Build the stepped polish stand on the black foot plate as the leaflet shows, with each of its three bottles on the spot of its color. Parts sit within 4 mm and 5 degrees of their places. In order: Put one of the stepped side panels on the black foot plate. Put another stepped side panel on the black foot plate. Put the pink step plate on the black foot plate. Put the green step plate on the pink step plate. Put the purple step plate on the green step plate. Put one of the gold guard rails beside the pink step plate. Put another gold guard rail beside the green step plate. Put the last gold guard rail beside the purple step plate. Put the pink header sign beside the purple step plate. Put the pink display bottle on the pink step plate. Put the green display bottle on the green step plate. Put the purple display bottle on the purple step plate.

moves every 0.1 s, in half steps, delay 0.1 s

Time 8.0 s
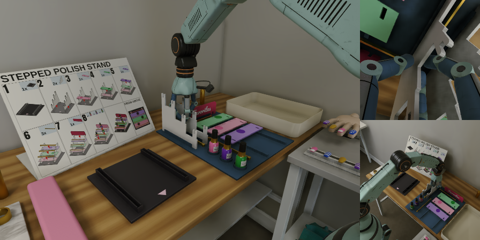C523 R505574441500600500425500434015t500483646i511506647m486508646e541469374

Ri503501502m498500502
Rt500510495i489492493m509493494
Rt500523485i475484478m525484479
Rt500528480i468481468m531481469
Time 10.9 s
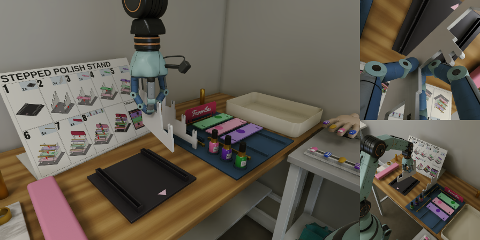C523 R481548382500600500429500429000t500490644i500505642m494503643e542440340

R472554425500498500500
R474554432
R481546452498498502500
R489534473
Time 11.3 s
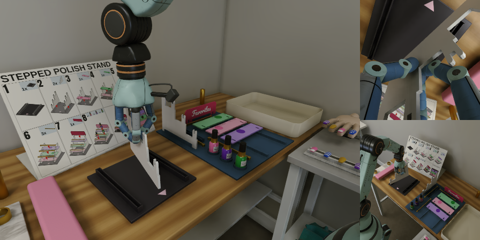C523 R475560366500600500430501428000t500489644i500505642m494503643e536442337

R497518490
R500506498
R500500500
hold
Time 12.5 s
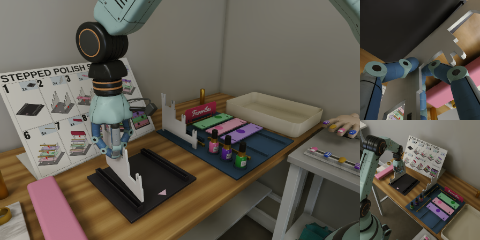C523 R463567364499600499446498416000t500489644i500505642m494503643e526450339

R478506500500490502500m529484473
R488506499t500525484i477482476
R498508500
R500510500t500524484
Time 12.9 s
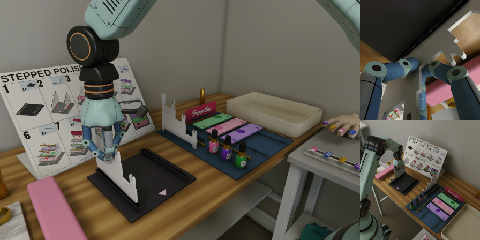C523 R458569363499600498453498412000t500489644i500505642m494503643e522453339

R500512500m528484474
R500512500i478482476m528485474
R502512500t500523485i478482477m528485475
R500514502
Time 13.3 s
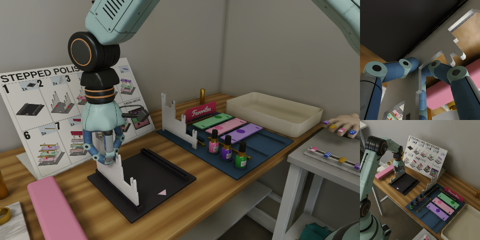C523 R458571363498600498452498412000t500489644i500505642m494503643e522454339

R498518502
R496518502
R500514500
R500506500i479482478m527485476
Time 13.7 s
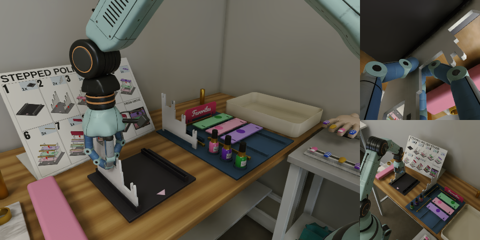C523 R458574364498600498452498412000t500489644i500505642m494503643e520455340

Rt500523486
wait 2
Rt500512493i488490490m515492489
Rt500500499i499500500m501500500
Rt500498500i502501500m498501500
hold
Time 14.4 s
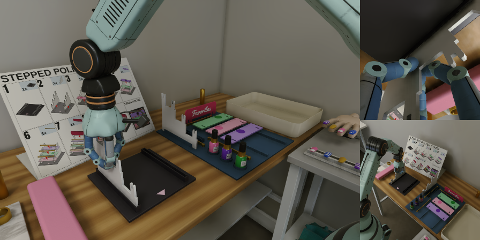C523 R458575364498600498452498412001t500489644i500506642m493503644e520456340

hold
hold
hold
Rt500488501i513505502m491506501
Rt500484501i516506503m490507501
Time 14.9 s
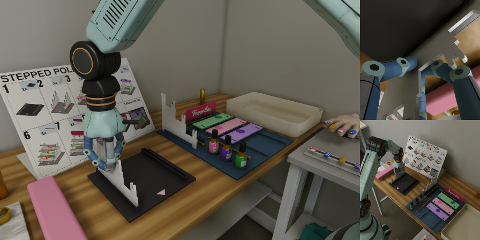C523 R458575364498600498452498412005t500487645i502508642m490504644e520456340

Ri516505504m490507502
Rt500497501i510502503m494505502
Ri506501502
Rm498502501
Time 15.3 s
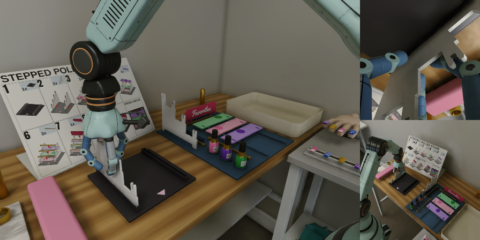C523 R458575364498600498452498412031t500472646i517512645m481510646e520456340

Ri502500500
hold
hold
R500470500
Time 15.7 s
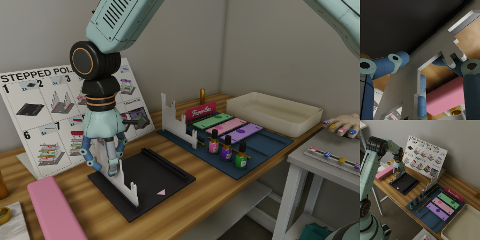C523 R458575364498600498452498412034t500475646i521513647m478513647e520456340

R500440500
R502414500
R502404504
R507400511
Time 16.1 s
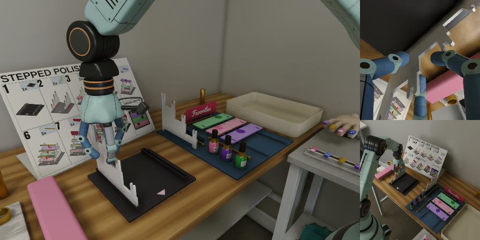C523 R458567363498600498452498412034t500475646i522513646m478513647e525451338

R514402521500502498500
R526412537500506498500
R536428554500508500500
R548454569500512500500
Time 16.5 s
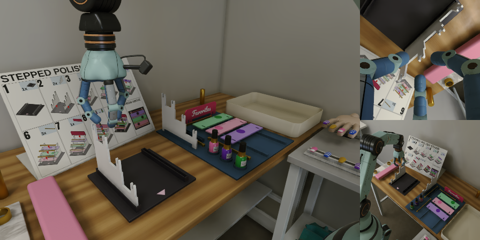C523 R462543368498600499450498413034t500475646i522513646m478513647e533443336

R555482578500514498500
R560504584502514498500
R559518582502512498500
R557530580502512500500
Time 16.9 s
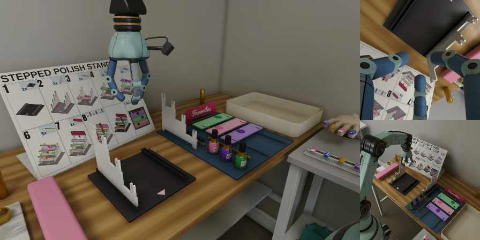C523 R473537385499600499442498418034t500475646i522513646m478513647e540441340

R555538578502514500500
R554544575502512498500
R552546575502512498500
R552550573502512500500
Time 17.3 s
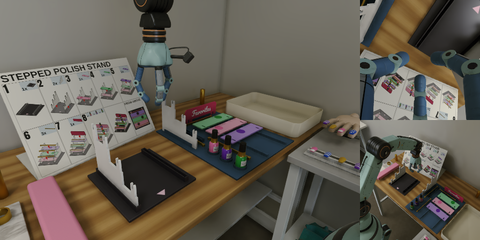C523 R486545402499600499435499424034t500475646i522513646m478513647e542444348

R552552573502512500500
R550552569502512498500
R545548563502510498500
R533538547502508500500
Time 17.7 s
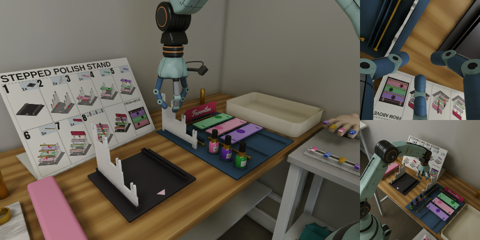C523 R497556418500600500428500430034t500475646i522513646m478513647e542450357

R521526530502506500500
R512512515
hold
R500500500
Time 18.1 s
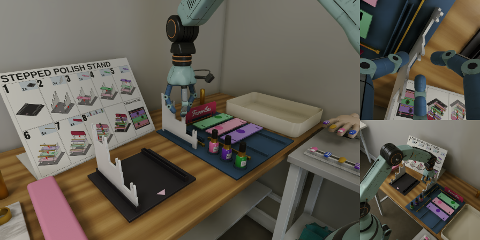C523 R502562425500600500425500433034t500475646i522513646m478513647e543455363

hold
hold
hold
R493472507t500502500i498499500m502499500
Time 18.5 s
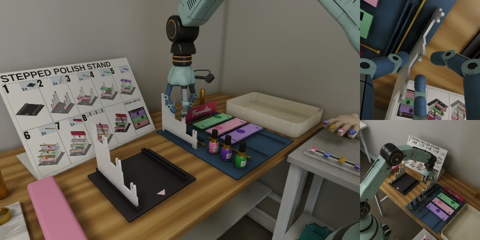C523 R502562425500600501426501433034t500475646i522513646m478513647e543454363

R484450516t500505498i493496497m507496497
R471474531t500501500i499500500m502499499
R462518542498500500500t500507497i491495496m510494495
R471554531t500498501i502501501m498501501
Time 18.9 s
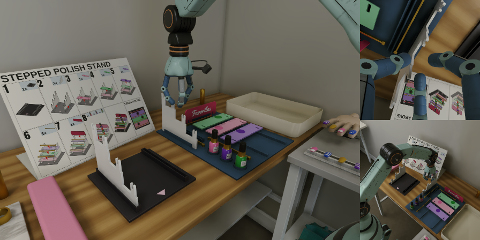C523 R499556428500600501426501433026t500478645i518510645m482510645e542456363

R489568511t500504499i495497498m505497498
R500560500t500497502i505502503m495503503
R502546500i504502502
R502536500
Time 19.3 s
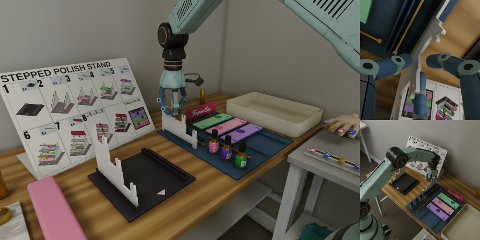C523 R495568432500600500426500433021t500480645i516509645m485509645e538465369

R502530500
R500516500
hold
hold
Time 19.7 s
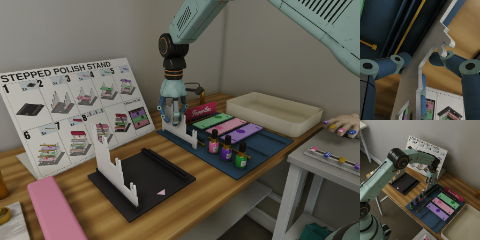C523 R496574433500600500426500433029t500477647i520511647m481511647e537468371

hold
Rt500512500i490494500m510494500
hold
Rt500505499i496498499m503498499
Rt500509495i487493493m513492493
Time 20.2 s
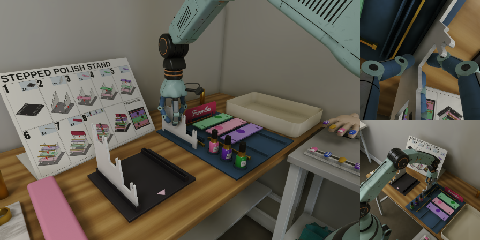C523 R496574433500600500426500433015t500486647i514508647m486508647e537468370

Rt500517490i478487485m522487485
Rt500525485i470483477m530482476
R500500500t500529480i471481473m530481472
Rt500529479i471482471
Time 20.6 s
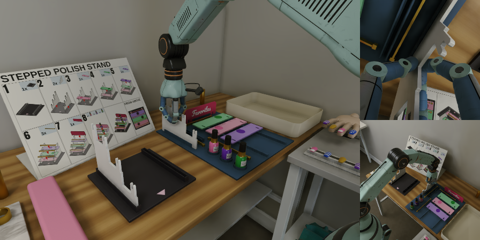C523 R496575433500600500426500433001t500489645i505505643m494505643e537468370

Rt500528480i471482472m530481471
Rt500527481i472482473m529482472
Rt500526482i473482474m528482473
R500484496t500525483i473482475m528482474
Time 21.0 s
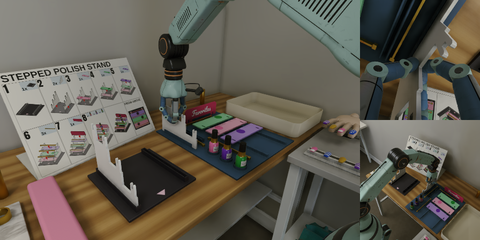C523 R496575433500600500426500433000t500490645i505505643m495505643e537468370

R497458492
R492450467i474483476m527482475
R482466428500498500500
R475480404500496500500
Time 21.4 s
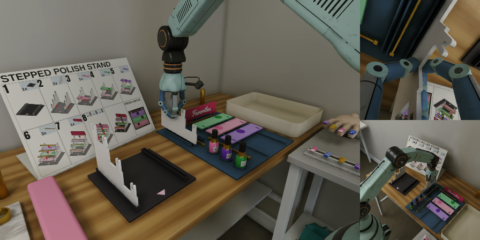C523 R495568429500600500425500433000t500490645i505505643m495505643e538463367

R472488394500494500500t500524484i475483477m527483476
R474492394498494500500
R475494396498496498500m526483476
R473496398498496498500
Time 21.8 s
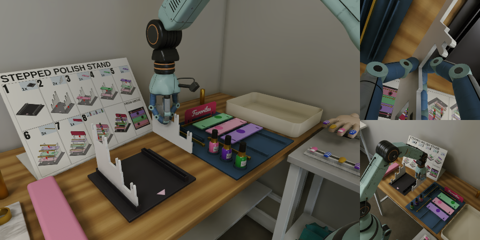C523 R489565408500600500428500430000t500490645i505505643m495505644e537452355

R473496402498496500500
R479496416498496500500
R487498441i475484478
R492500465500498500500
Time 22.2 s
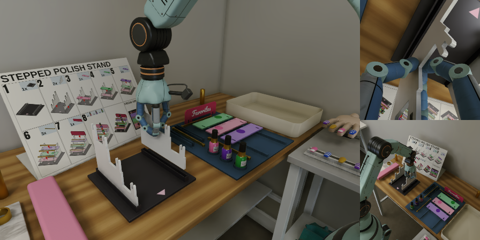C523 R484564387500600500430500428000t500490645i505505643m495505643e536446346

R494500485
Rt500524485m526483477
R500498500498500500500
hold
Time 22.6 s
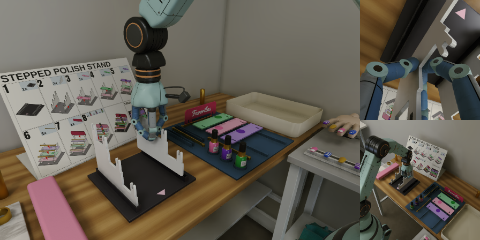C523 R482564382500600500431500428000t500490645i505505643m495505644e536445344

Ri476484478m525483477
Rt500523485i477484479m525484478
Rt500522486i477485480m524484479
Ri478485481m523484480
R503506512t500521487
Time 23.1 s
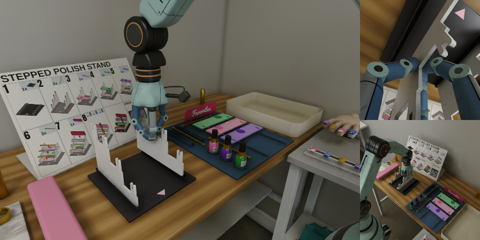C523 R482564382500600500431500428000t500490645i505505643m495505644e536445344

R508514533i479485482m523485481
R509518543
R508514537500500498500
R507512523m522485481
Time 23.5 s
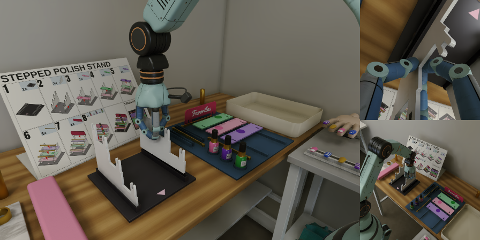C523 R484567389500600499431500428000t500490645i505505643m495505644e535448347

R503510510t500520487
R500510502
R500510500i479486483
R500512500
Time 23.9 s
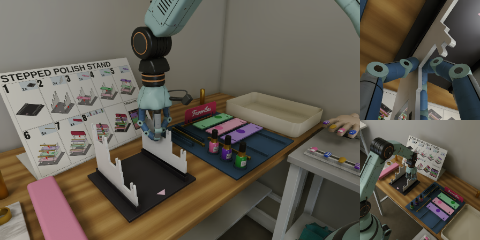C523 R484569391501600499431500428000t500490645i505505643m495505644e534450350

R500512500i479486482
R500514500
R500514500
R500514500
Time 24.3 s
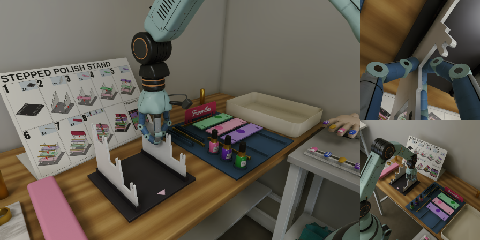C523 R484572391501600499431500428000t500490645i505505643m495505644e533451351

R500512500
R500510500
hold
hold
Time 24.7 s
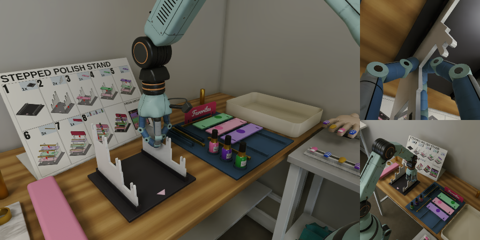C523 R484574391501600499431500428000t500490645i505505643m495505644e532452351

Rt500511494i489492492m512492492
Rt500499500i499500500m501500500
Rt500498500i502501500m498501500
Rt500498500
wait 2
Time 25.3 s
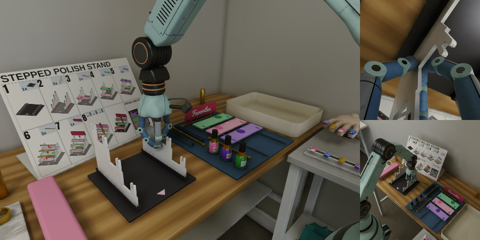C523 R484575391501600500431500428005t500488645i507506644m493506644e532452351

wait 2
Rt500489500i510505501m489505501
Rt500485501i512505503m488506502
Rt500488501i512505503m488505502
Rt500496501i508503502
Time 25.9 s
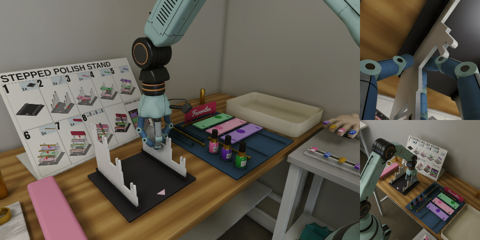C523 R484575391501600499431500428015t500482645i511509644m488508644e532452351

Rm496501501
hold
hold
Ri501500500
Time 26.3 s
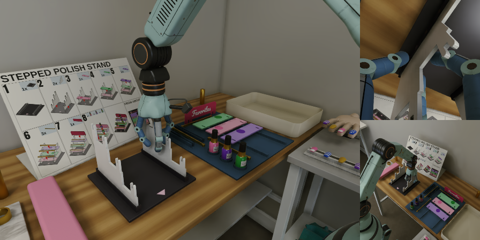C523 R484575391501600499431500428034t500474647i521513646m479512646e532452351

hold
hold
R500468500t500496500i504502500m495503500
R500434500t500484500i515508500m485509500
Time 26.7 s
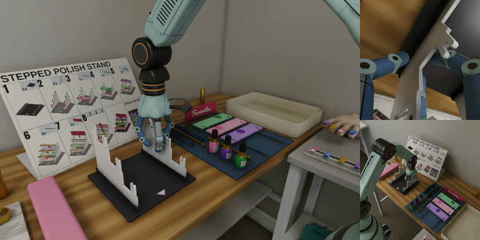C523 R484575391501600499431500428034t500474647i522513646m479512646e532452351

R504408502500502500500t500478500i519511500m481511500
R511398507500506500500
R528402521500520498500m491505500
R550422533500536498500
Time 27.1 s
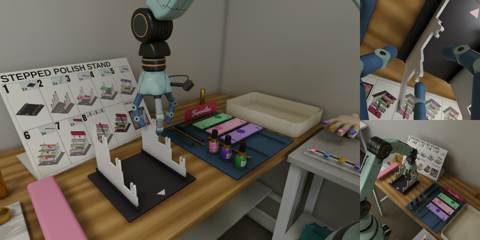C523 R485557392500600500429500429072t500455647i538522647m462522647e539444346

R570452547502552498500
R585482555504562496500
R589508559501564494500
R589524559501564494500
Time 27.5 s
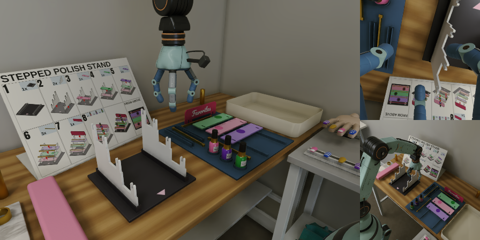C523 R500545401502600501409502459079t500452647i541524646m459524647e548439345

R587536559501564494500
R585542555501562494500
R583548555501560494500
R580550554501558494500
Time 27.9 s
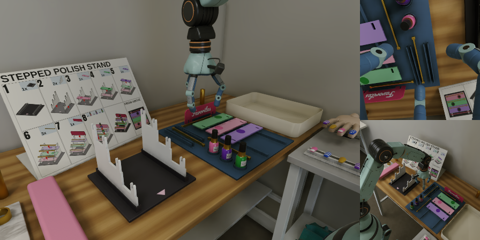C523 R519552413506600499400506506079t500452647i541524646m459524647e552442352

R580552554501558494500
R580554554499558494500
R576554550500556496500
R571552544500550496500
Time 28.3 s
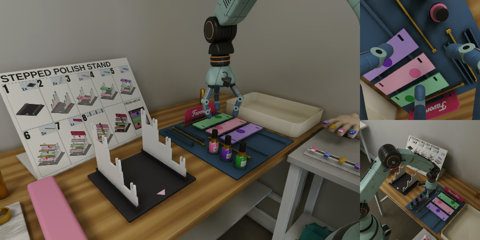C523 R537564425508600495413509548079t500452647i541524646m459524647e555449363

R554540534500538496500
R535526524500526498500
R517512512
R506504503502504500500
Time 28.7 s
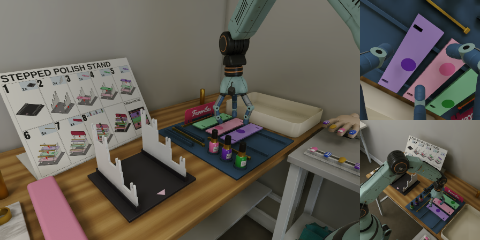C523 R548572432508599492430512571079t500452647i541524646m459524647e559456372

hold
hold
hold
hold
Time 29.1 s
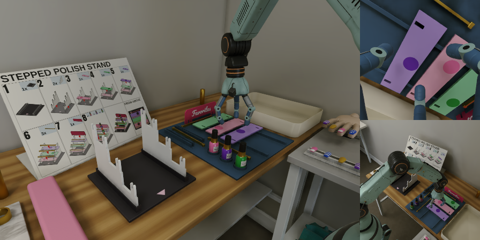C523 R550573433508599492433511573079t500452647i541524646m459524647e559456372

R518516518498500498500
R536534534498502498500
R536544532
R526544519
